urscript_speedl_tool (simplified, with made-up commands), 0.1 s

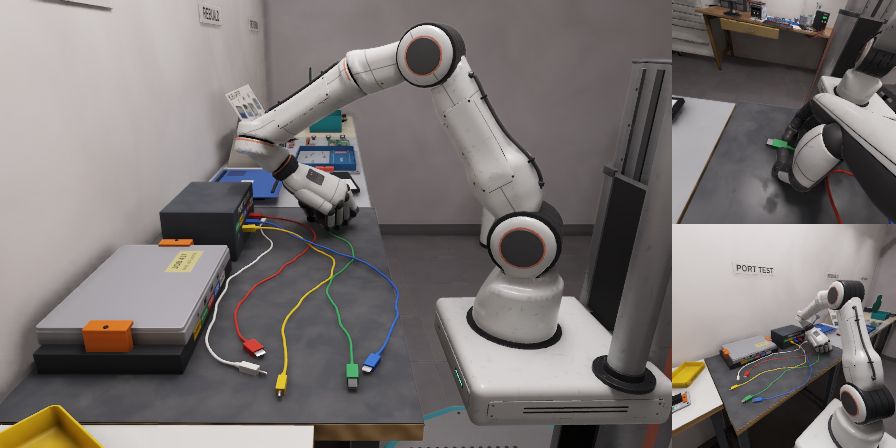R -10 421 1124, 11 91 40, 97 0 -26, 1, tips 25 50 153, 26 81 156, 9 62 98, -14 57 88, -30 57 79. Base. Camera 417, 0 35 94, 100 0 0

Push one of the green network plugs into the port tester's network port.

speedl(in_tool([0.004, 0.003, -0.013, 0.00, 0.00, 0.00]), a=5)
rq_move(255)
set_thumb([0.000, 0.000, 0.000])
set_index([0.000, 0.000, 0.000])
set_middle([0.001, 0.000, -0.023])
set_ring([0.000, 0.005, -0.013])
set_little([-0.001, 0.009, -0.019])
set_base([0.000, 0.000, 0.00])
